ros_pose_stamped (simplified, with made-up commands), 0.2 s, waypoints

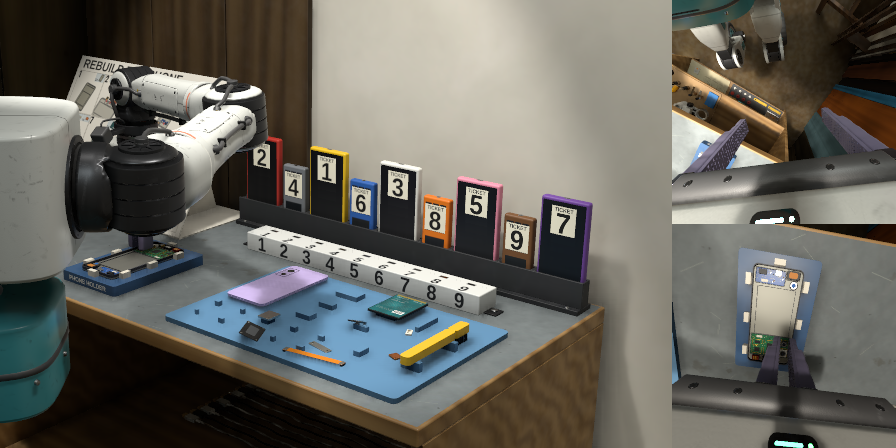R 593 -151 41, 0 0 -100, 64 77 0, 14. L 337 159 180, 0 0 -100, 0 100 0, 128. Camera -1168 -424 639, 95 -3 -31, -3 -100 1
right_pose: {position: {x: 0.5929, y: -0.1510, z: 0.0414}, orientation: {x: -0.339, y: -0.941, z: -0.002, w: 0.000}}
right_gripper: {position: 0.0137}
left_pose: {position: {x: 0.3373, y: 0.1587, z: 0.1805}, orientation: {x: 0.001, y: -1.000, z: 0.001, w: 0.000}}
left_gripper: {position: 0.1280}

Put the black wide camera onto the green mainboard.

right_pose: {position: {x: 0.5931, y: -0.1510, z: 0.0540}, orientation: {x: -0.339, y: -0.941, z: -0.002, w: 0.000}}
left_pose: {position: {x: 0.3373, y: 0.1589, z: 0.1805}, orientation: {x: 0.001, y: -1.000, z: 0.001, w: 0.000}}
